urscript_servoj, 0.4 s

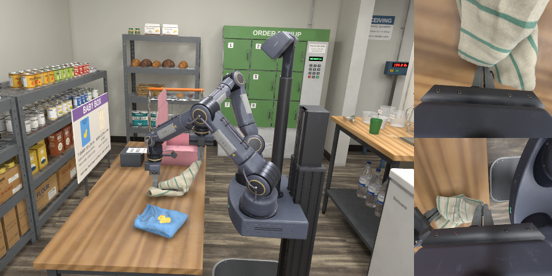R joints -3 19 44 114 -29 70 -31, 316 -51 138, 0 0 -100, -100 -3 0, 3. L joints -29 52 -8 79 -14 58 42, 520 9 21, 0 0 -100, -16 99 0, 3. Torso joints 416. Base. Camera 251 1308 666, 3 -95 -30, -100 -4 4
servoj([-0.0474, 0.3324, 0.7601, 1.9950, -0.4994, 1.2185, -0.5397]) # right
rq_move(249) # right
servoj([-0.5090, 0.9054, -0.1375, 1.3777, -0.2524, 1.0208, 0.7299]) # left
rq_move(248) # left
set_torso([0.416])
set_base([0.000, 0.000, 0.0000])

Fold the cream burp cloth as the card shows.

servoj([-0.0241, 0.3091, 0.7610, 2.0014, -0.4879, 1.2210, -0.5693]) # right
rq_move(242) # right
servoj([-0.5271, 0.9140, -0.1244, 1.3067, -0.2491, 1.0865, 0.7153]) # left
rq_move(242) # left
set_base([0.000, 0.000, 0.0001])
